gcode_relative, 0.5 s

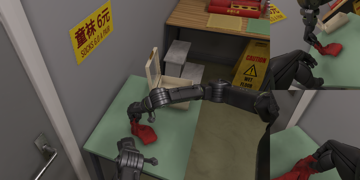R 585 -167 80, 8 0 -100, 99 8 8, 0, tips 12 30 105, 18 42 105, 3 41 106, -11 38 102, -24 40 91. L 525 -14 92, 10 -15 -98, -56 81 -18, 37, tips 12 -15 105, 18 -64 105, 3 -64 105, -11 -65 102, -23 -66 91. Base. Camera 311 353 819, 33 -65 -68, -90 -43 -3

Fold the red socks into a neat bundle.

T1 G91 G1 X-47.0 Y13.5 Z-27.2 A0.3 B-5.4 C-11.8 S0.0
T2 G91 G1 X-0.2 Y-0.4 Z0.1 A0.0 B0.0 C0.0 S36.7
